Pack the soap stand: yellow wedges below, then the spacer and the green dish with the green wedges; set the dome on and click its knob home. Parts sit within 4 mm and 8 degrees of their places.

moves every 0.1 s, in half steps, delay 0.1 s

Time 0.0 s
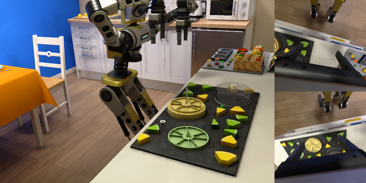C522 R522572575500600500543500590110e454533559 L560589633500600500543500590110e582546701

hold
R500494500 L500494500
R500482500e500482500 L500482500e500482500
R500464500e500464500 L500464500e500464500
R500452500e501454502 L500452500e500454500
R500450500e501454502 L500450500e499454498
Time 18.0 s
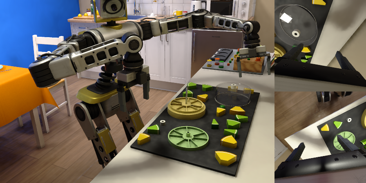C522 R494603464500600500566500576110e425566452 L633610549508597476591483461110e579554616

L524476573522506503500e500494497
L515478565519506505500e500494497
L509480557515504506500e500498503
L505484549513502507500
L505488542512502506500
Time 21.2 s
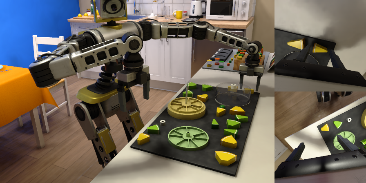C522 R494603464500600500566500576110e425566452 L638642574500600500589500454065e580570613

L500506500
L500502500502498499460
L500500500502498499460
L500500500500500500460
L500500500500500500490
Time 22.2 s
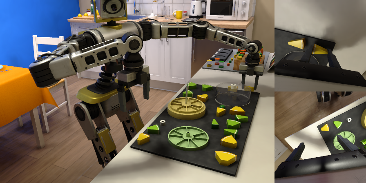C522 R494603464500600500566500576110e425566452 L638636573500600500588500452047e580566616

L472386481501560502500
L455392469500586503500
L441404460498598501500
L429416451500604500500
L419434444501606502500
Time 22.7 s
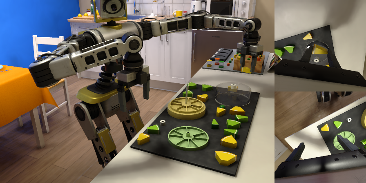C522 R494603464500600500566500576110e425566452 L627608566500600500538500407047e579554620

L411448437501604502500
L406462434500604503500e498478484
L402472432500606503500e499480476
L400484430500606503500e500488467
L400494430498604501500e501494462
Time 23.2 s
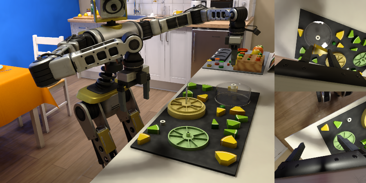C522 R494603464500600500566500576110e425566452 L602596549500600501443501418047e579549615

L400508433498604501500e500496454
L401520435500604500500e500502447
L403532436500604500500
L407546438500604503500
L415566447500600503500
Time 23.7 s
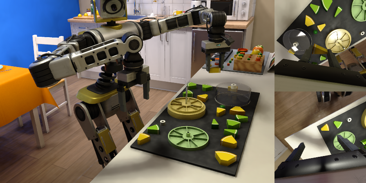C522 R494603464500600500566500576110e425566452 L576601531501600501400501501047e578551601

L424582455498592501500
L444594470498566501500
L464598483500540500500
L482580493500518500500
L493554501
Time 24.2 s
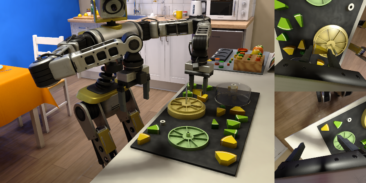C522 R494603464500600500566500576110e425566452 L560624522500600501420499560047e578563591

L500528503
L501512502
L500504500
hold
L500500500
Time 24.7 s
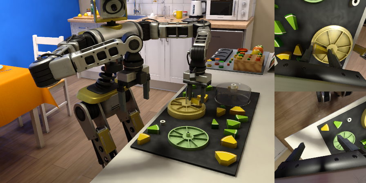C522 R494603464500600500566500576110e425566452 L560630522500600501420500560047e578565591

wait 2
L500508500
L498516501
L498520501e502504499
L500518500e500502500
L500514500e500502500
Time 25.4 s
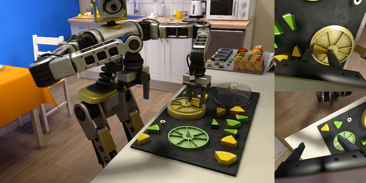C522 R494603464500600500566500576110e425566452 L559633522500600501420499560047e578566591

L500514500
L500512500
L500508500
hold
hold
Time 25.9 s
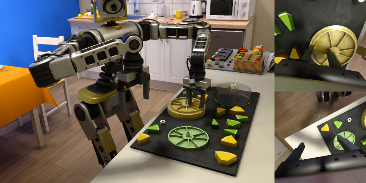C522 R494603464500600500566500576110e425566452 L559636522500600501420500560047e578567590

L500500500500500500510
L500500500500500500505
hold
hold
L500498500
L503478500500502500500
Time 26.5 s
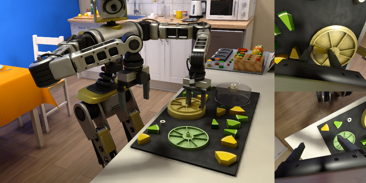C522 R494603464500600500566500576110e425566452 L559636522500600501420500560052e578567590

L512456499500508500500
L539438495500536500500
L571432493500564500509
L595446495498582501500
L608466495498590501508
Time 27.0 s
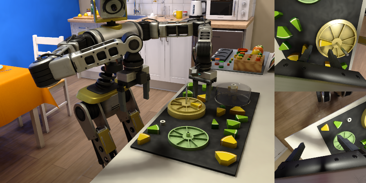C522 R494603464500600500566500576110e425566452 L570622521500600500444500583061e578561593

L610484495500594500500
L610494495502592499500
L603508496502582499500
L594522498500564500500
L569534497499542498500
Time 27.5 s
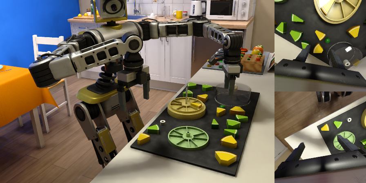C522 R494603464500600500566500576110e425566452 L599620520499600501520499598065e577563588

L533538497499520498500
L509534498
L500520500
L500510500
hold
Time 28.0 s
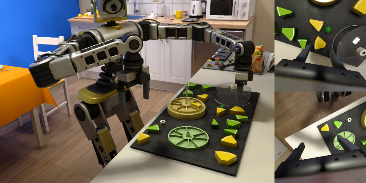C522 R494603464500600500566500576110e425566452 L606627520499600500533500594065e576567586

hold
hold
L500512500
L500528500
L500544500
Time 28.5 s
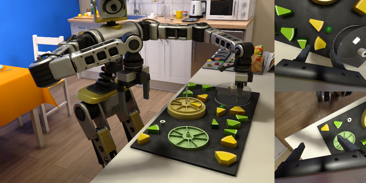C522 R494603464500600500566500576110e425566452 L606630520500600500533500595065e576568585

L500552500
L500550500
L500544500
L500530500
L499516498
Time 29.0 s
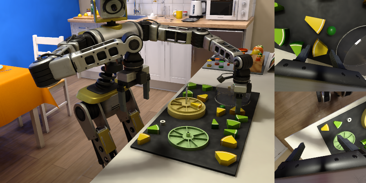C522 R494603464500600500566500576110e425566452 L606642520499600500533500595065e575574584

L500506500
L500504500500500500460
L500502500500500500460
L500500500500500500460
L500500500500500500490
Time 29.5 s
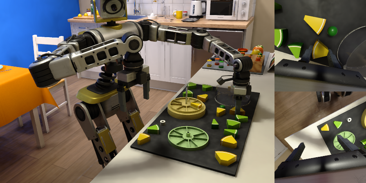C522 R494603464500600500566500576110e425566452 L606643520500600500533500595047e575574584

L500496500500500500490
L500480500500498500490
L498456501500490500500
L487432503500462500500
L476416506500432500500
Re499500498 L459418509500412500500e512450531
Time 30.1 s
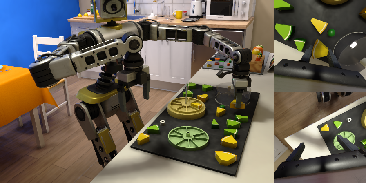C522 R494603464500600500566500576110e425566452 L603630521500600500506500600047e577568587

L444428513500404500500
L431444518501400502500
L420458521501398502500
L413474522501398502500
L410486522500398500500
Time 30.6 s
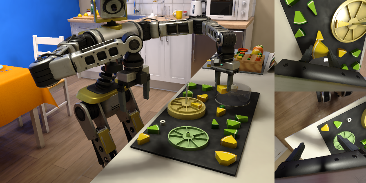C522 R494603464500600500566500576110e425566452 L584616525500600500424500565047e579559597

L410502522501398502500
L412518520501402502500e501494512
L425542518501422502500
L444560513500446500500
L468558507500472500500
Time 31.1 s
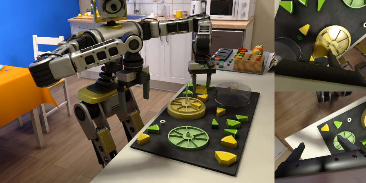C522 R494603464500600500566500576110e425566452 L564624530500600501400500495047e579560600

L486542501
L497524500
L500512500
L502504499
hold
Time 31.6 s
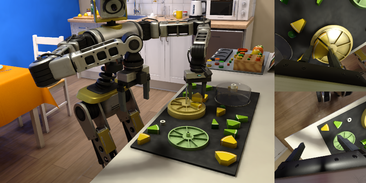C522 R494603464500600500566500576110e425566452 L562630531500600501400500491047e579563599

L500500500
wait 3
L500508500500498500500
L500516500
L498518501
L500516500
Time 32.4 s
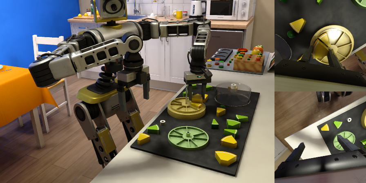C522 R494603464500600500566500576110e425566452 L562632531500600501401500490047e579564599

L500516500
L500514500
L500510500
L500506500
hold
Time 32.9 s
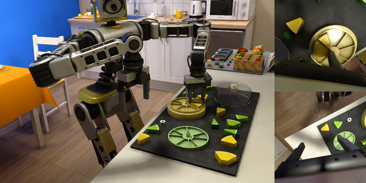C522 R494603464500600500566500576110e425566452 L562636531500600501401500490047e579566599

hold
hold
L500500500500500500510
L500500500500500500505
hold
hold
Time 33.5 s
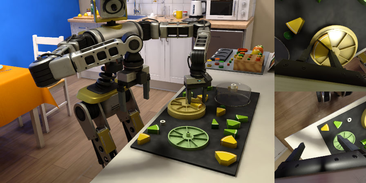C522 R494603464500600500566500576110e425566452 L562636531500600500401500490052e579566599

L501490502
L504468502500498500500
L512446519500486500504
L526432546500466500500
L540438575500450500508
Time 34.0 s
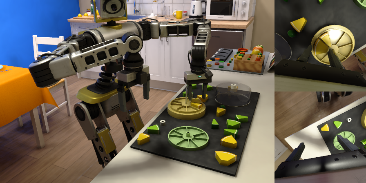C522 R494603464500600500566500576110e425566452 L564628533500600500402500483056e580561605

L550458598500442500500
L550486600501446502500e490492611
L543510588501456502500
L528526559502472499500
L512534529502488499500
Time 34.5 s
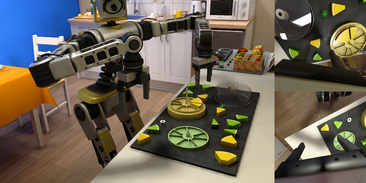C522 R494603464500600500566500576110e425566452 L575622557500600500420500440064e578560630

L503530508
L501520502
L500508500500500500500
hold
hold
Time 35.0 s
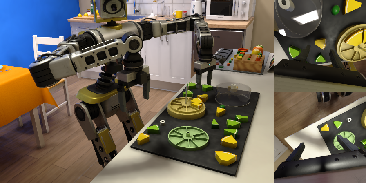C522 R494603464500600500566500576110e425566452 L576628559500600500421500438064e578562630

L500514500
L501530502
L501544502
L500550500
L500550500
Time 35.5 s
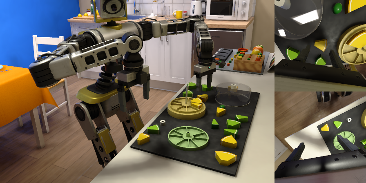C522 R494603464500600500566500576110e425566452 L576635559500600500421500438064e578565629

L500544500
L500530500
L500516500
L500506500
L500504500500500500460
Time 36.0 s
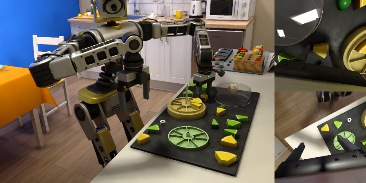C522 R494603464500600500566500576110e425566452 L576643559500600500421500438064e578568628

L500502500500500500460
L500500500500500500460
L500500500500500500490
L500496500500500500490
L500476500500498500490
L499450498500494500500
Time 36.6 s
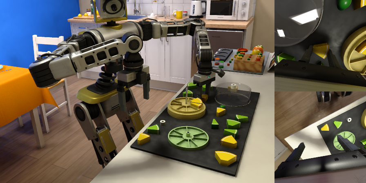C522 R494603464500600500566500576110e425566452 L576643559500600500421500438047e578567629

L495418491500478500500e498464501
L490394480500460500500
L481386462500446500500
L471390446501438502500
R500500500 L461406424501434502500
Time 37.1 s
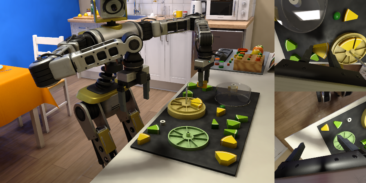C522 R494603464500600500566500576110e425566452 L573618553500600500446500416047e579557623

L452426408500434500500e501452400
L445456396502434499500
L441486391500434500500
L443528397500436500500
L450562412499444498500
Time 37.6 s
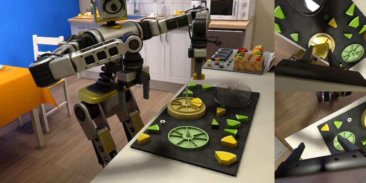C522 R494603464500600500566500576110e425566452 L559605527500600501504501400047e577550594

L467592447497462500500
L484604479497480500500
L494588499
L498558504
L500530503
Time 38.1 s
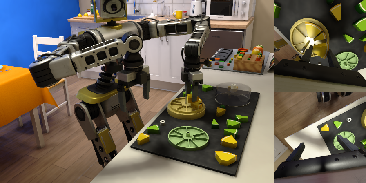C522 R494603464500600500566500576110e425566452 L553627518500600501528501404047e576559585

L501514502
L501506502
hold
L500500500
hold
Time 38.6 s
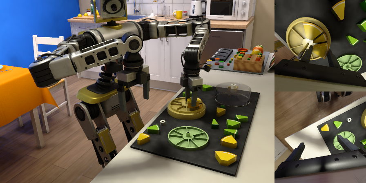C522 R494603464500600500566500576110e425566452 L553630518500600500528500404047e576560585

hold
L500508500
L500516500
L500518500
L500516500
L501516502
L501514502
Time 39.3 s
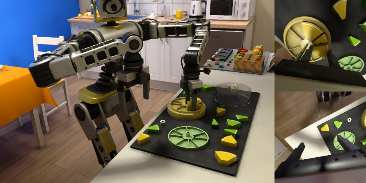C522 R494603464500600500566500576110e425566452 L553634518500600500528500404047e576563584

L500510500
L500506500
L500504500
hold
hold
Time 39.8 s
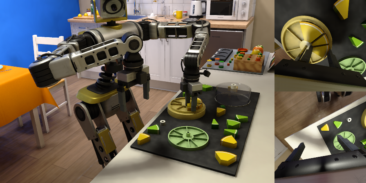C522 R494603464500600500566500576110e425566452 L553636518500600500528500404047e576564584

L500500500500500500510
L500500500500500500505
hold
hold
L500498500
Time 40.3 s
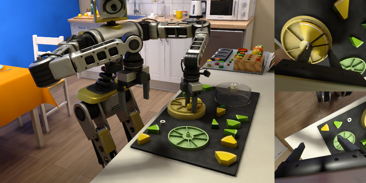C522 R494603464500600500566500576110e425566452 L553636518500600500528500404052e576564584

L502480499e499484498
L503460498e500472503
L506446495500502500500
L518444497501510502500
L548456500501534502500
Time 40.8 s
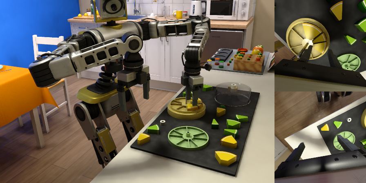C522 R494603464500600500566500576110e425566452 L555626517500600501525501403052e576558585

L581476503500560500503
L602498504500578500500
L608514505500588500500
L594536503500580500500
L572554505500564500500
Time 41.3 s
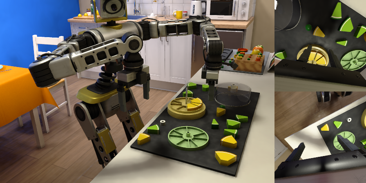C522 R494603464500600500566500576110e425566452 L580626519500600501459501409055e577561589

L541554504499538498500
L516542501499514498500
L502524499
L499512498
hold
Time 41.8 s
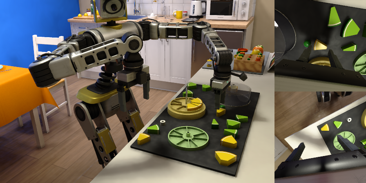C522 R494603464500600500566500576110e425566452 L585635519500600501444500417055e577566589

hold
hold
L498514501
L498528501
L500532500
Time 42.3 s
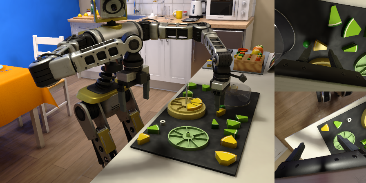C522 R494603464500600500566500576110e425566452 L585639519500600501445500417055e577568589

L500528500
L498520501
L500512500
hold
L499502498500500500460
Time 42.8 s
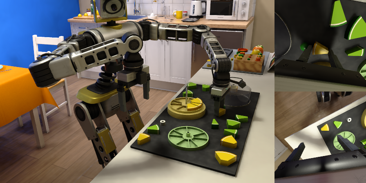C522 R494603464500600500566500576110e425566452 L585643519500600501444500417055e577570588

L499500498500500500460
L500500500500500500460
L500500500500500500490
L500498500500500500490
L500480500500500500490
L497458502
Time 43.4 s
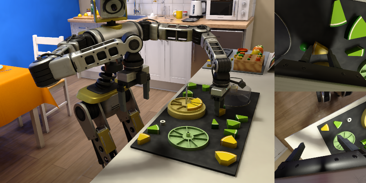C522 R494603464500600500566500576110e425566452 L585642519500600501444501417047e577569588

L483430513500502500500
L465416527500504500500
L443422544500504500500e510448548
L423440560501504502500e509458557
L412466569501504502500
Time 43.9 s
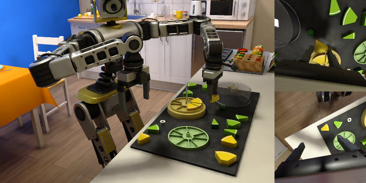C522 R494603464500600500566500576110e425566452 L573623528501600500442500419047e579558599

L412488566501504502500
L429512552501504502500
L452530532
L474538515
L491536505
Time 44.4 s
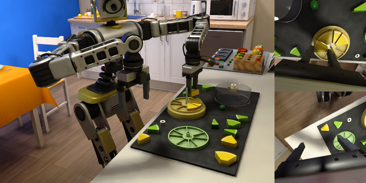C522 R494603464500600500566500576110e425566452 L557627539500600500440500420047e580559606

L497524500
L499512498
L500504500
hold
hold
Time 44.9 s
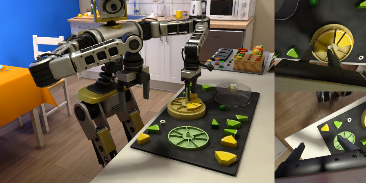C522 R494603464500600500566500576110e425566452 L557630539500600500440500420047e580561606

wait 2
L502500499501500502500
L500502497504500505500
L500504497505500506500
L502506499504500505500
L500508500
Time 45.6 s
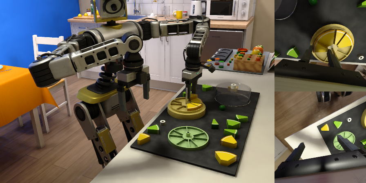C522 R494603464500600500566500576110e425566452 L557631539496600503440500420047e580562605

L498510501
L500508500
L500508500
L500510500
L500500500
hold
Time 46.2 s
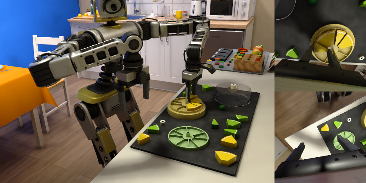C522 R494603464500600500566500576110e425566452 L557632539496600503440500420047e580562605

hold
hold
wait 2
L500498500
L500494500
L500492500
